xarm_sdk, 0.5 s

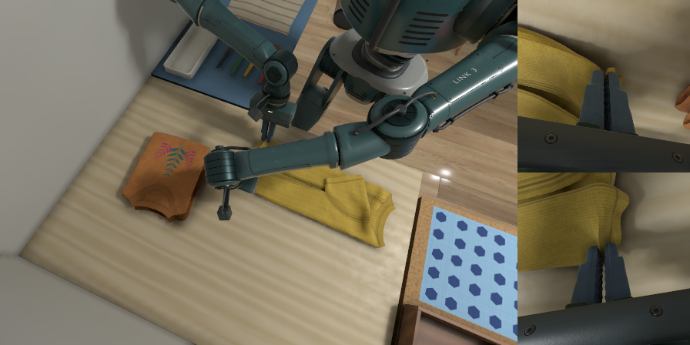R 346 -118 43, 28 8 -96, 26 -96 -1, 5. L 491 -93 45, -28 -7 -96, 27 -96 -1, 3. Base. Camera 659 84 684, -31 -22 -93, -61 79 1
right.set_servo_cartesian([345.7, -117.9, 43.4, -179.7, -16.8, 15.2])
right.set_gripper_position(41)
left.set_servo_cartesian([490.9, -93.0, 44.9, -179.6, 16.7, 15.8])
left.set_gripper_position(22)
base.move(0.0, 0.0, 0.0)

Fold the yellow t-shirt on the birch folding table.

right.set_servo_cartesian([346.4, -120.2, 50.8, -179.7, -16.8, 15.3])
right.set_gripper_position(0)
left.set_servo_cartesian([491.3, -93.2, 53.9, -179.7, 16.9, 15.8])
left.set_gripper_position(42)
base.move(0.1, 0.1, 0.0)
